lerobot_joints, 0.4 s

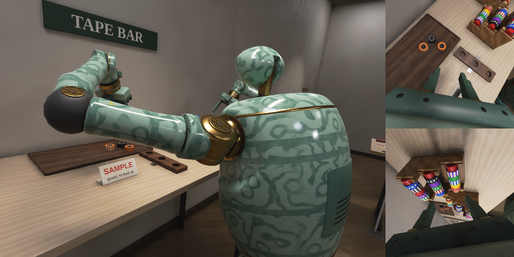R joints 115 58 -77 76 -91 105 62, 610 -304 170, 14 62 -77, -92 -20 -33, 70. L joints 136 70 -94 103 -95 98 -49, 540 310 191, 29 -40 -87, -82 -57 -1, 46. Torso joints 169. Base. Camera -224 604 345, 74 -63 -22, -63 -77 8
{"right_j1.pos": 114.5, "right_j2.pos": 58.1, "right_j3.pos": -77.0, "right_j4.pos": 76.2, "right_j5.pos": -91.0, "right_j6.pos": 105.0, "right_j7.pos": 61.9, "right_grip.pos": 64, "left_j1.pos": 136.2, "left_j2.pos": 70.0, "left_j3.pos": -94.5, "left_j4.pos": 102.8, "left_j5.pos": -95.4, "left_j6.pos": 98.2, "left_j7.pos": -49.1, "left_grip.pos": 42, "t1.pos": 168.7, "forward.pos": 0.0, "left.pos": 0.0, "turn_left.pos": 0.0}

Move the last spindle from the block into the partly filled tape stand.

{"done": true}
